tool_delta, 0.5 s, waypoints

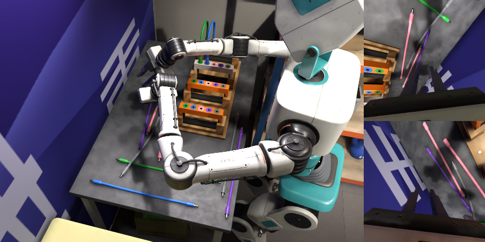R -159 939 1002, -54 80 25, 43 52 -73, 36. L -127 948 867, -30 86 42, -93 -16 -33, 36. Base. Camera 1120, 0 77 64, 100 0 0

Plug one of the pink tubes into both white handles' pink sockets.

R607522548467518442500 L593488521513550519500
